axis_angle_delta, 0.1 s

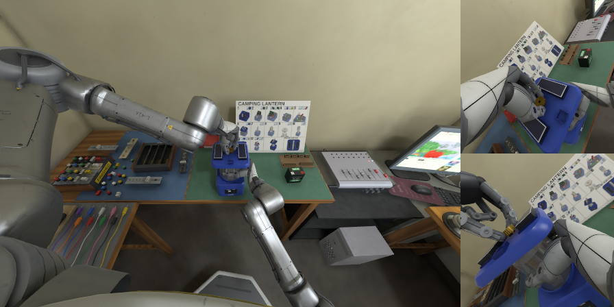R 562 76 165, 29 94 -21, 96 -29 0, 88, tips 10 0 134, 25 104 136, 7 104 136, -11 104 131. L 561 75 257, -1 0 -100, -91 41 1, 16, tips 16 -33 134, 26 -68 135, 6 -64 135, -11 -47 60. Base. Head 8 46. Camera 134 14 680, 69 9 -72, 14 -99 0

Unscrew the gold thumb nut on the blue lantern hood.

right position: 0.0 0.0 0.0; rotation: 0.84 -0.39 0.38 0.2; gripper: 7.3; thumb: -0.4 2.5 0.0; index: -0.1 -0.7 0.1; middle: 0.0 -0.9 0.1; ring: 0.0 -0.5 0.1
left position: 0.0 -0.3 0.0; rotation: 0.01 -0.01 1.00 29.1; gripper: 0.2; thumb: 0.0 -1.1 -0.3; index: -0.1 0.6 -0.2; middle: 0.1 0.3 -0.1; ring: 0.0 0.1 0.0
base: 0.0 0.0 0.0
